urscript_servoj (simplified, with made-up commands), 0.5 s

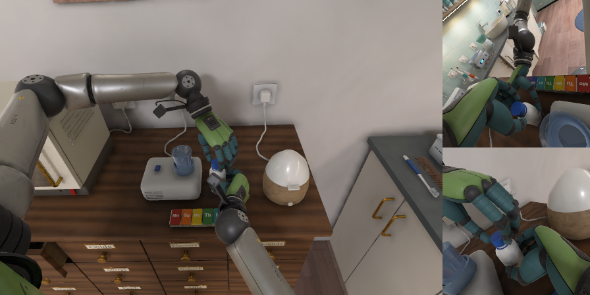R joints 50 1 -77 88 4 -43 117, 503 286 972, 2 86 -50, 100 1 5, 38, tips 15 20 124, 21 73 126, 4 73 125, -13 66 121, -28 68 109. L joints 98 67 -102 93 130 -68 -71, 499 297 1037, 1 -5 -100, -3 100 -5, 37, tips 15 -21 125, 21 -73 125, 4 -73 125, -12 -73 122, -28 -75 109. Camera 204 -111 1531, 46 59 -66, 77 -64 -3
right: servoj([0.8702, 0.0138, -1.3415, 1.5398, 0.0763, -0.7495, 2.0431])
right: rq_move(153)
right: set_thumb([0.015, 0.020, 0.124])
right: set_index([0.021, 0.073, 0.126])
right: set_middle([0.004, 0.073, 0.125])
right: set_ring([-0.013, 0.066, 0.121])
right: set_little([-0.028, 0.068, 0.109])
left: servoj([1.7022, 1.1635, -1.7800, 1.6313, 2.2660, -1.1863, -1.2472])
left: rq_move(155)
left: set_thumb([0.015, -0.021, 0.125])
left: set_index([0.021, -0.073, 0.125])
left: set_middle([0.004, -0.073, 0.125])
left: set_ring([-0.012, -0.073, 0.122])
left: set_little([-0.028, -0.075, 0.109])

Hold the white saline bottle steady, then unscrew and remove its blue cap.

right: servoj([0.8702, 0.0143, -1.3415, 1.5401, 0.0767, -0.7485, 2.0429])
right: rq_move(192)
right: set_thumb([0.016, 0.048, 0.116])
right: set_index([0.021, 0.055, 0.121])
right: set_middle([0.004, 0.062, 0.122])
right: set_ring([-0.013, 0.065, 0.121])
left: servoj([1.6878, 1.0506, -1.7759, 1.4885, 2.3315, -1.4116, -1.5408])
left: rq_move(199)
left: set_thumb([0.015, -0.029, 0.125])
left: set_index([0.021, -0.065, 0.125])
left: set_middle([0.004, -0.064, 0.125])
left: set_ring([-0.012, -0.064, 0.122])
left: set_little([-0.028, -0.066, 0.109])
